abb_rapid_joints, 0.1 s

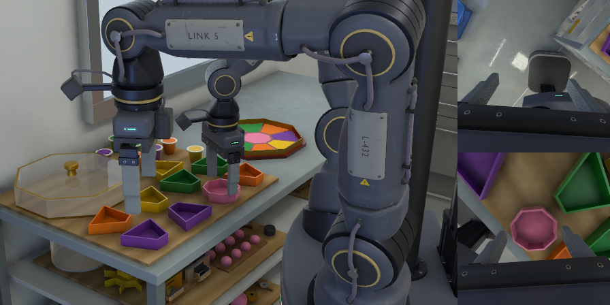R joints 17 9 3 130 -31 41 -20, 310 -291 48, 0 0 -100, 52 -86 0, 88. L joints -23 6 -6 96 -19 84 20, 386 199 265, 0 0 -100, 0 -100 0, 110. Torso joints 508. Base. Camera 202 1103 705, 6 -92 -39, -100 -7 2
T_ROB_R: MoveAbsJ [16.5,8.7,3.3,130.2,-31.3,41.0,-20.4], vmax, fine, tool0;
T_ROB_R: g_MoveTo 88.0;
T_ROB_L: MoveAbsJ [-23.1,6.0,-6.3,96.1,-18.6,84.3,19.6], vmax, fine, tool0;
T_ROB_L: g_MoveTo 110.0;
Set_torso [507.6];
Set_base [0.0,0.0,0.0];

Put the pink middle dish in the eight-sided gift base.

T_ROB_R: MoveAbsJ [16.6,11.0,2.6,130.6,-33.2,38.4,-18.9], vmax, fine, tool0;
Set_base [0.0,-0.1,0.0];
